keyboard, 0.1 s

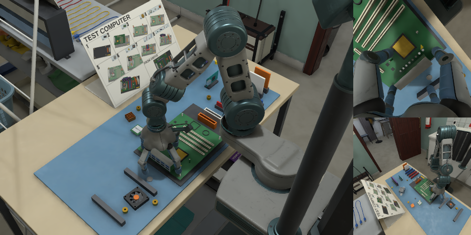R -46 1011 800, 5 100 5, -66 7 -75, 125, tips 0 -72 157, 77 0 162, 0 72 157, -78 0 163. Base. Camera 1070, 0 72 70, 100 -1 0

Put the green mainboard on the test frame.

-
